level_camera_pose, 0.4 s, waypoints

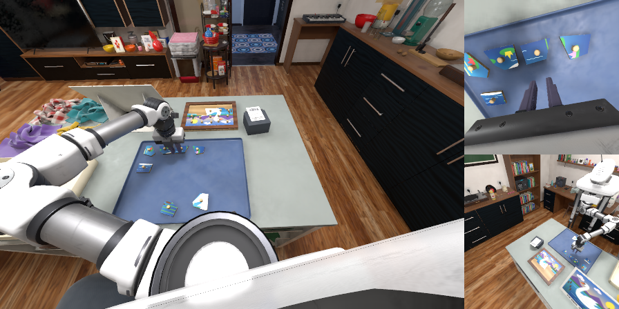R -250 543 430, 0 100 0, 100 0 7, 19. Base. Camera 612, 0 80 60, 100 0 0
R438636358500600500600500507019 B500500500

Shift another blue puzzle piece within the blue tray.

R438635316500600500600500501023
